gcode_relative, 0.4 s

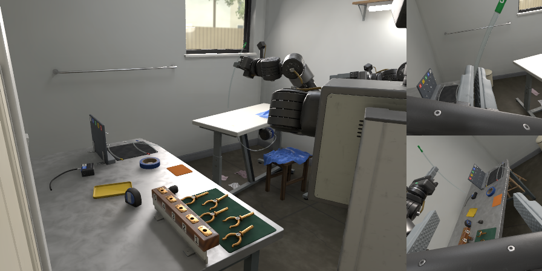R 650 216 479, -8 99 -14, 82 -1 -58, 110. L 497 591 556, 50 87 0, 80 -46 -37, 4. Base. Camera -678 97 641, 83 47 -30, 49 -87 0

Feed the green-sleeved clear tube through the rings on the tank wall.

T1 G91 G1 X-0.3 Y1.1 Z-0.2
T2 G91 G1 X-1.2 Y0.3 Z0.2 A0.0 B0.0 C0.0 S0.0
M100 (base) 32.9 -1.8 -6.5
